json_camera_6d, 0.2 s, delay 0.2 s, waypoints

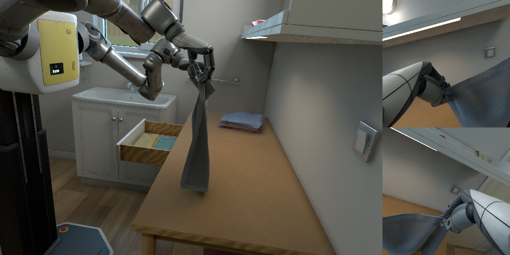R 40 -162 829, 16 88 44, 92 2 -38, 0, tips 17 42 135, 26 54 136, 9 54 136, -12 51 132. L 52 -153 1023, 31 95 -7, -95 30 -9, 0, tips 17 -39 135, 25 -55 136, 8 -53 137, -11 -52 132. Base. Camera 1363, 8 -94 -33
{"right": {"position": [0.040, -0.162, 0.829], "rotation": [0.344, -0.470, 0.813, 0.925, 0.019, -0.380], "gripper": 0.000, "thumb": [0.017, 0.042, 0.135], "index": [0.026, 0.054, 0.136], "middle": [0.009, 0.054, 0.136], "ring": [-0.012, 0.051, 0.132]}, "left": {"position": [0.052, -0.153, 1.023], "rotation": [0.068, -0.097, -0.993, -0.949, 0.301, -0.094], "gripper": 0.000, "thumb": [0.017, -0.039, 0.135], "index": [0.025, -0.055, 0.136], "middle": [0.008, -0.053, 0.137], "ring": [-0.011, -0.052, 0.132]}, "base": [0.000, 0.000, 0.000]}

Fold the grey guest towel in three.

{"right": {"position": [0.034, -0.168, 0.809], "rotation": [0.209, -0.465, 0.861, 0.961, -0.066, -0.269], "gripper": 0.000, "thumb": [0.022, 0.077, 0.118], "index": [0.019, 0.033, 0.126], "middle": [0.006, 0.044, 0.130], "ring": [-0.012, 0.051, 0.132]}, "left": {"position": [0.055, -0.201, 1.002], "rotation": [-0.064, 0.038, -0.997, -0.976, 0.207, 0.071], "gripper": 0.000, "thumb": [0.021, -0.078, 0.117], "index": [0.019, -0.034, 0.126], "middle": [0.005, -0.041, 0.130], "ring": [-0.011, -0.053, 0.132]}, "base": [0.000, 0.000, 0.000]}
